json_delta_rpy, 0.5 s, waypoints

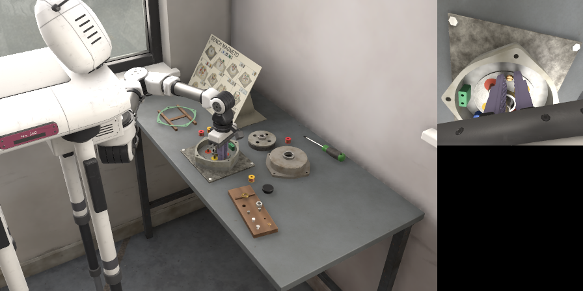R 619 -24 41, 0 0 -100, -92 -40 0, 13. Base. Camera -118 -1211 1065, 42 70 -57, 85 -52 0

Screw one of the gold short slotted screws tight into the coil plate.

{"arm": {"position": {"x": 0.5, "y": 0.2, "z": 0.1}, "rotation": {"roll": 0.0, "pitch": -0.1, "yaw": -11.5}, "grip": 0.00}}
